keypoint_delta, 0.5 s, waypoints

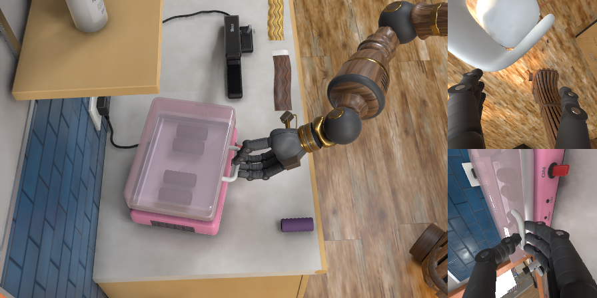R -6 1039 592, -89 45 -9, 46 88 -10, 4, tips 0 -11 145, 23 11 147, 0 11 147, -23 8 146. L 774 880 34, 0 100 0, -73 0 69, 126, tips 0 76 145, 23 -74 147, 0 -74 147, -23 -74 147. Camera 1155, -4 86 52, 100 4 0

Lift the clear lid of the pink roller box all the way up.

R489453503502505499498497500t500512494i500491497m500491497r500495498 L500500501
